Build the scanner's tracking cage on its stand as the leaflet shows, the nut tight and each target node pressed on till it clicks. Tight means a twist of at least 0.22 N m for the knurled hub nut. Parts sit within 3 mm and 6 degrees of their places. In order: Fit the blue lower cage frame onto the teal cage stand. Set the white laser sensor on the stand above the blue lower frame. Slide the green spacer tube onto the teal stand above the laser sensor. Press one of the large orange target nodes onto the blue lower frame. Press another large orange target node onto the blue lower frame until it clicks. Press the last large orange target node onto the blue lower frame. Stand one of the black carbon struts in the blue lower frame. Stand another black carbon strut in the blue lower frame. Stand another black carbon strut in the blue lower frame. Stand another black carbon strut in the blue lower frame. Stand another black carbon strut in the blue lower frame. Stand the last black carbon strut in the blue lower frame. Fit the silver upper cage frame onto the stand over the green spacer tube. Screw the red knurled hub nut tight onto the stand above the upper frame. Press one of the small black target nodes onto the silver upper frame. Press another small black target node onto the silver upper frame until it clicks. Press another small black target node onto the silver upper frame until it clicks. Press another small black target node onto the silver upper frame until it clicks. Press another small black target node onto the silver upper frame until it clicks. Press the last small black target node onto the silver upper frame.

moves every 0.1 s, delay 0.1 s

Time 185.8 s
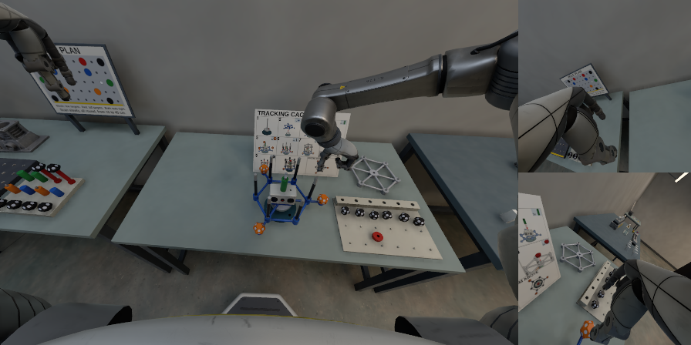C550 R571620357500600501600500506047t511507634i516593635m507547581r489543572e608525319 L401544347500600500546500411035t513484634i516413636m507453580r489457571e354515258

R545523521501481500500t502509500i500495500e524506486
R545524521501481500500t501503500i500496500
R545524521501481500500t501503500
R545523521501481500500t500507499i501490499m500500499r500500499
R545524520501481500500t500498500i500499500
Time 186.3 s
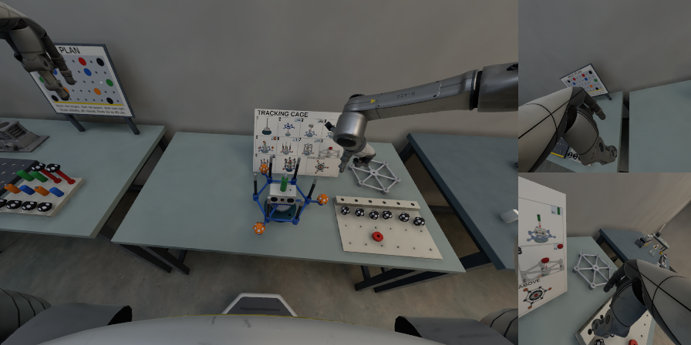C550 R593632368500600500592500539033t513517634i517584635m507547580r489543572e620529312 L401544347500600500546500411035t513484634i516413636m507453580r489457571e354515258

R545524521501481500500t500499500
R544524521501481500500
R544524521501481500500t500501500m500500501
R545524521501481500500
R545524521502480500500e509518494
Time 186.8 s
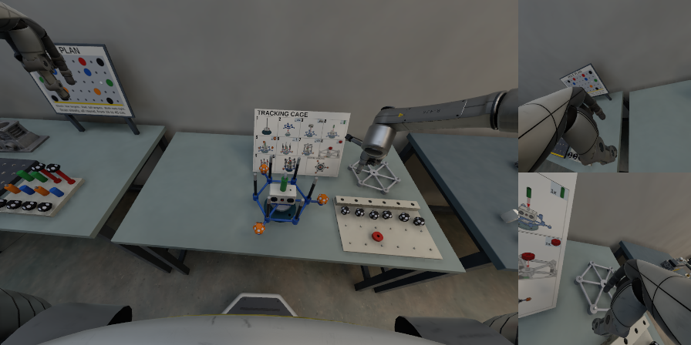C550 R615645380500600499574501567034t513516634i516585636m507547580r489543571e628536305 L401544347500600500546500411035t513484634i516413636m507453580r489457571e354515258

R544524521502481500500
R543524521501481501500
R541523520501482501500
R536519517502484500500
R529515514503488500500
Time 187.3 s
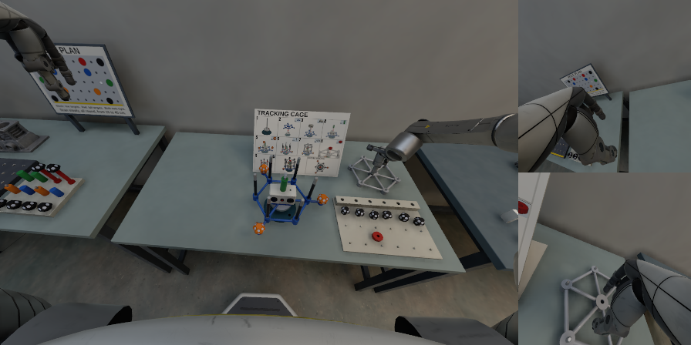C550 R636657390500600498549502587034t513516634i516585636m507547581r489543571e631549303 L401544347500600500546500411035t513484634i516413636m507453580r489457571e354515258

R520510510502492500500
R513506506502495500500
R507502503502497500500
R503500501
hold
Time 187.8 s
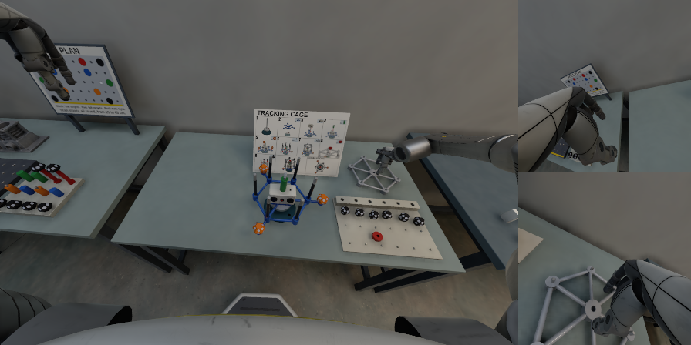C550 R643661393500600500540500591034t513516634i516585636m507547581r489543571e632558301 L401544347500600500546500411035t513484634i516413636m507453580r489457571e354515258

hold
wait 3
R498499499
hold
hold
hold
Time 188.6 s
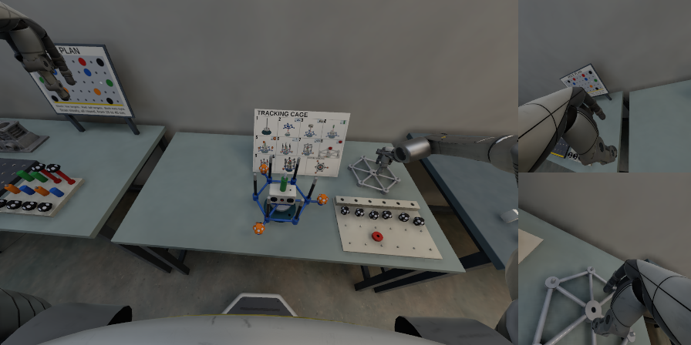C550 R643661394500600500540500591034t513516634i516585636m507547581r489543571e632558301 L401544347500600500546500411035t513484634i516413636m507453580r489457571e354515258

R498505498
R498512497
R498519497
R499520497
R500516498
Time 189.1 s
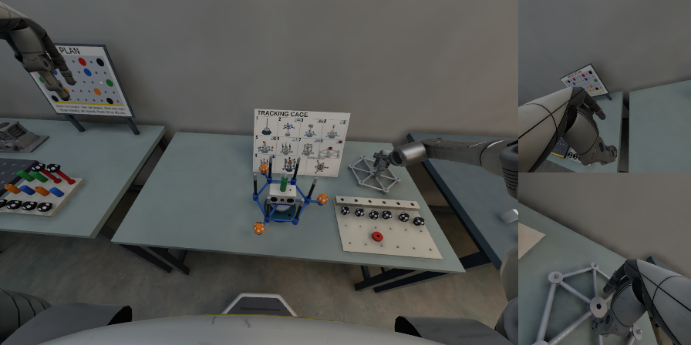C550 R642668393500600500540500591034t513516634i516585636m507547581r489543571e630563302 L401544347500600500546500411035t513484634i516413636m507453580r489457571e354515258

R499511498
R500505499
R499502498
R499500499
hold
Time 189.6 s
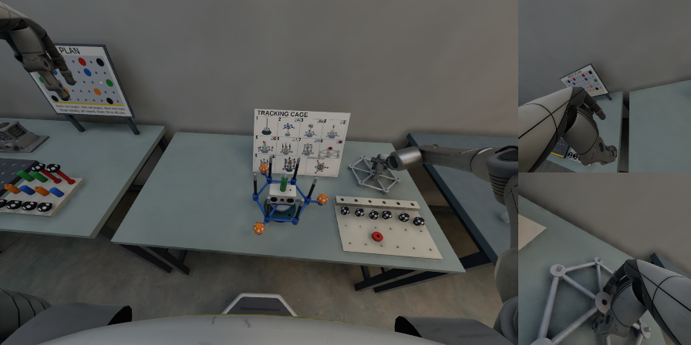C550 R642671393500600500541500591034t513516634i516585636m507547581r489543571e629567302 L401544347500600500546500411035t513484634i516413636m507453580r489457571e354515258

hold
hold
Rt500503500i500496500
Rt501504500i500495500
Ri500495500
Rt501503500i500494500
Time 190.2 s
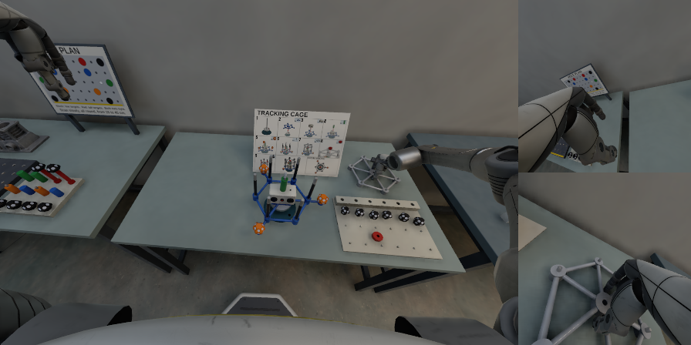C550 R642672393500600500541500591029t513519634i516581636m507547581r489543571e629567302 L401544347500600500546500411035t513484634i516413636m507453580r489457571e354515258

Rt501503500i500494500
Ri500494500
Rt501503501i500497500
Rt501504500i500499499
Rt501504500
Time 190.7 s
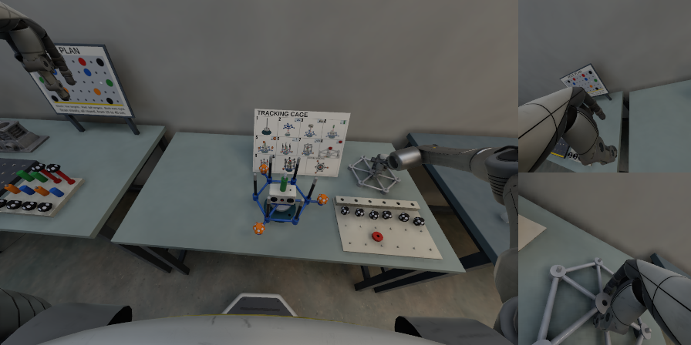C550 R642672393500600500541500591023t514523634i516577636m507547581r489543571e629567302 L401544347500600500546500411035t513484634i516413636m507453580r489457571e354515258

Rt500505499i500492499m500500499
Rt501515497i502481496m500500497r500500498
Rt502525493i504472492m500500496r500500497
R499494498t502528492i504470490m500500496r500500497
R499487498t503529491m500500497r500500497
R499476499t503529491m500500497r500500497
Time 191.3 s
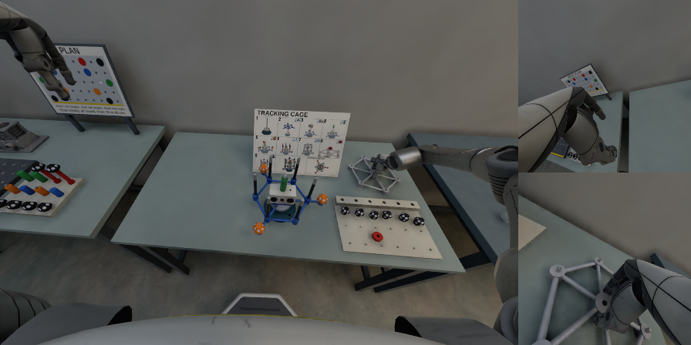C550 R642671393500600500540500591020t514524634i516574635m507547576r489544568e630565302 L401544347500600500546500411035t513484634i516413636m507453580r489457571e354515258

R498464498t503529491m500500497r500500497
R495452497t502529491m500500497r500501497
R491446495500501500500t502529491i505471490m500500497r500501497e507454497
R484444493499503500500t502529491m500500497r500501497
R477446491499504500500t502529491m500500497
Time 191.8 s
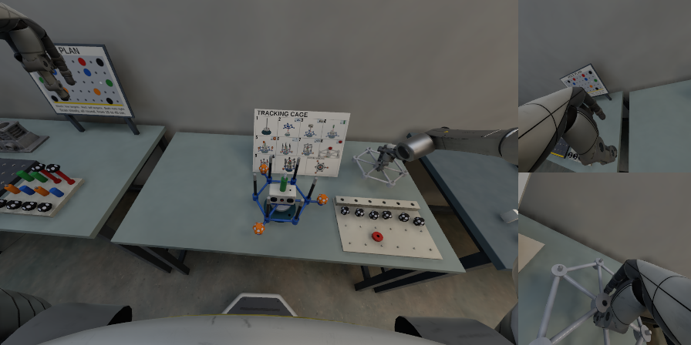C550 R640651392500600501541499591020t514525634i516574635m507547571r489545563e633545300 L401544347500600500546500411035t513484634i516413636m507453580r489457571e353515258

R469451488499505500500t502529491m500501497r500501498
R463457486499506500500t502529491
R457464483499507500500t502529491r500502499
R453471481499508500500t502529491
R450477481499509500500t502529491
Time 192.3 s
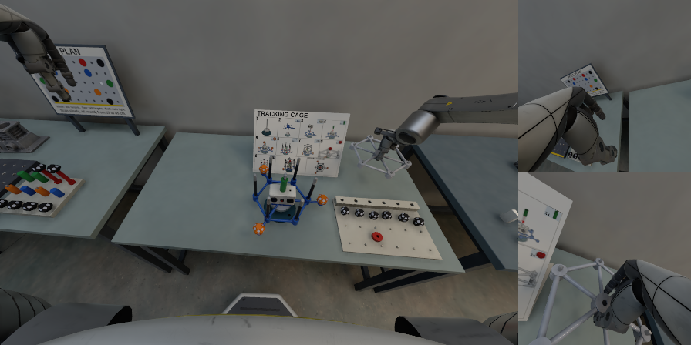C550 R623630386500600501551499586020t514525634i516574635m507548568r489546560e633527297 L401544347500600500546500411035t513484634i516413636m507453580r489457571e354515258

R449481480499509500500t501529491
R448483480499508500500t501529491e482487515
R447484480499508500500t501529491e479488518
R447485480499509500500t501529491e477490520
R447484479499509500500t501529491e475491521
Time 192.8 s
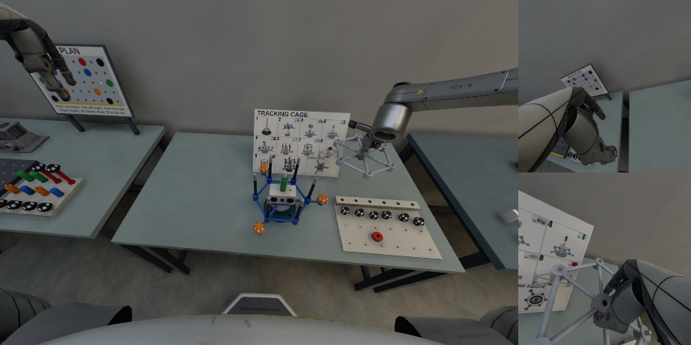C550 R597622376500600501563499577020t514525634i516574635m507548568r489547560e626519303 L401544347500600500546500411035t513484634i516413636m507453580r489457571e354515258

R448485479499509500500t501529491e472492522
R448485479499509500500t501529491e470493523
R448485480499509500500t501529491e466493524
R447485480499509500500t501529491
R448485479499508500500t501529491
